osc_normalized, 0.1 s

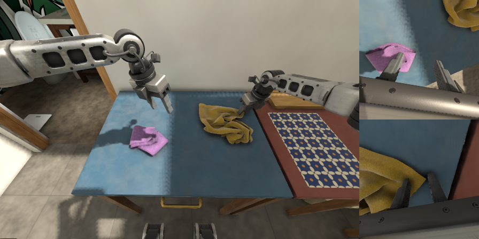R 583 -317 132, 15 11 -98, 34 -94 -5, 35. L 452 64 290, 0 -26 -96, -51 -83 23, 61. Base. Head 0 50. Camera 116 1 623, 64 0 -76, 0 -100 0

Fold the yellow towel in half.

[-0.006, 0.015, 0.002, 0.023, 0.013, 0.001, 0.54, 0.000, 0.000, 0.000, 0.000, 0.000, 0.000, -0.11, 0.000, 0.000, 0.000, 0.000, 0.000]
